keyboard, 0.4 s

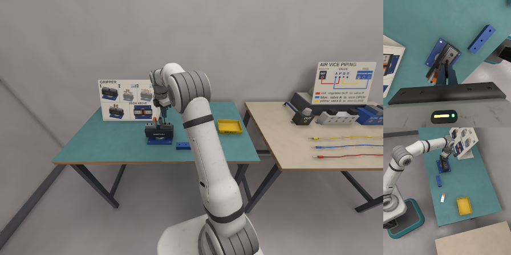R -161 483 658, -1 100 0, 63 0 -77, 4. Base. Head -17 41. Camera 669, 0 66 75, 100 0 0

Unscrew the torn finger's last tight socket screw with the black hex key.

> a2 w1 q47 x4
